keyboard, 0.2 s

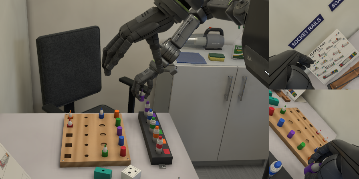R 74 596 1176, -1 100 0, -95 -1 -30, 16, tips 13 26 104, 20 53 106, 5 55 105, -9 34 52, -18 34 47. L 17 233 578, 0 100 0, 99 0 13, 81, tips 13 10 103, 18 -89 104, 3 -90 105, -11 -90 102, -24 -88 86. Base. Camera 720, 3 43 90, 100 -7 0

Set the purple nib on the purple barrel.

R> d10 f4 w6 q2 x15
